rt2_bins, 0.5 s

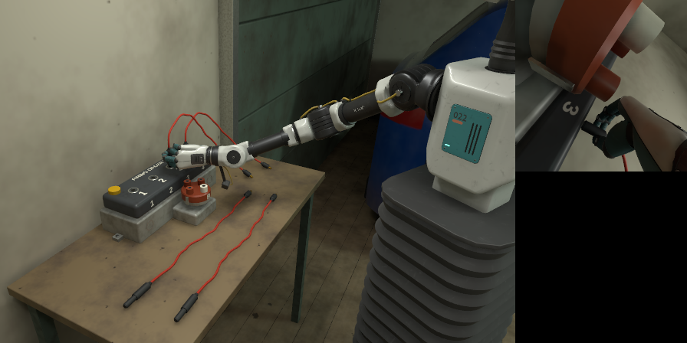R 437 -741 992, 25 -97 -7, 97 25 4, 11, tips 14 33 124, 24 58 126, 8 59 125, -11 43 56, -22 42 51. Base. Camera 874 399 1567, -50 -73 -47, -83 56 3

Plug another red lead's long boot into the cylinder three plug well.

0 126 128 113 128 128 128 255 128 129 127 128 130 130 128 127 126 128 128 128 128 128 128 128 128 128
